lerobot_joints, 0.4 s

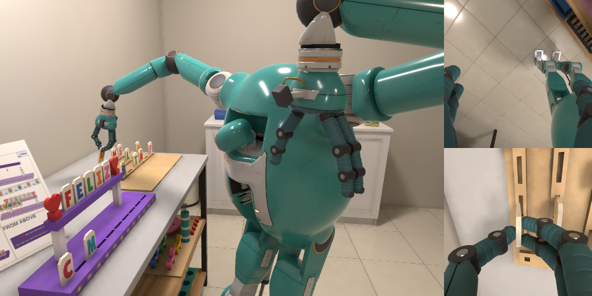R joints 55 111 -79 82 110 -50 -155, 340 -705 121, 18 -16 -97, -73 64 -24, 2, tips 0 -9 145, 12 10 146, -12 9 147. L joints 113 112 -78 131 -60 99 -45, 272 354 325, 0 0 -100, 0 -100 0, 126, tips 0 75 145, 12 -74 147, -12 -74 147. Torso joints 480. Base. Camera 638 656 488, -54 -80 -27, -83 56 0
{"right_j1.pos": 55.0, "right_j2.pos": 110.6, "right_j3.pos": -79.3, "right_j4.pos": 82.0, "right_j5.pos": 110.1, "right_j6.pos": -49.6, "right_j7.pos": -155.1, "right_grip.pos": 1, "right_thumb_x.pos": 0.0, "right_thumb_y.pos": -9.1, "right_thumb_z.pos": 144.8, "right_index_x.pos": 11.5, "right_index_y.pos": 10.4, "right_index_z.pos": 146.5, "right_middle_x.pos": -11.5, "right_middle_y.pos": 8.9, "right_middle_z.pos": 146.5, "left_j1.pos": 112.7, "left_j2.pos": 111.8, "left_j3.pos": -78.0, "left_j4.pos": 130.7, "left_j5.pos": -60.3, "left_j6.pos": 98.6, "left_j7.pos": -45.1, "left_grip.pos": 100, "left_thumb_x.pos": 0.0, "left_thumb_y.pos": 75.1, "left_thumb_z.pos": 145.4, "left_index_x.pos": 11.5, "left_index_y.pos": -74.0, "left_index_z.pos": 146.6, "left_middle_x.pos": -11.5, "left_middle_y.pos": -74.0, "left_middle_z.pos": 146.5, "t1.pos": 480.0, "forward.pos": 0.0, "left.pos": 0.0, "turn_left.pos": 0.0}

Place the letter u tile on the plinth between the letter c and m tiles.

{"right_j1.pos": 58.7, "right_j2.pos": 114.4, "right_j3.pos": -71.8, "right_j4.pos": 96.9, "right_j5.pos": 100.5, "right_j6.pos": -57.6, "right_j7.pos": -138.0, "right_grip.pos": 0, "right_thumb_x.pos": 0.0, "right_thumb_y.pos": -1.2, "right_thumb_z.pos": 141.1, "right_index_x.pos": 11.5, "right_index_y.pos": 5.1, "right_index_z.pos": 144.2, "right_middle_x.pos": -11.5, "right_middle_y.pos": 1.6, "right_middle_z.pos": 143.7, "left_j1.pos": 112.7, "left_j2.pos": 111.7, "left_j3.pos": -78.0, "left_j4.pos": 130.6, "left_j5.pos": -60.3, "left_j6.pos": 98.6, "left_j7.pos": -45.0, "left_grip.pos": 100, "left_thumb_x.pos": 0.0, "left_thumb_y.pos": 75.1, "left_thumb_z.pos": 145.4, "left_index_x.pos": 11.5, "left_index_y.pos": -74.0, "left_index_z.pos": 146.5, "left_middle_x.pos": -11.5, "left_middle_y.pos": -74.1, "left_middle_z.pos": 146.5, "t1.pos": 480.0, "forward.pos": -0.2, "left.pos": -0.1, "turn_left.pos": 0.0}
